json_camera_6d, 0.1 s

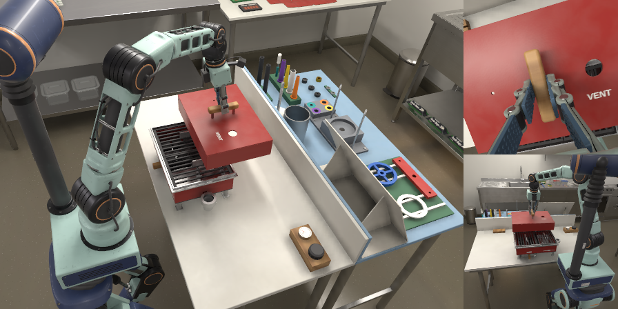R -30 -169 1357, 11 65 75, 37 67 -64, 21. Base. Camera 1940, 6 -71 -70
{"arm": {"position": [-0.030, -0.169, 1.357], "rotation": [0.923, -0.345, 0.169, 0.369, 0.674, -0.639], "gripper": 0.021}, "base": [0.000, 0.000, 0.000]}

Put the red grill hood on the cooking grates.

{"arm": {"position": [-0.088, -0.163, 1.325], "rotation": [0.924, -0.339, 0.178, 0.370, 0.671, -0.643], "gripper": 0.000}, "base": [0.000, 0.000, 0.000]}
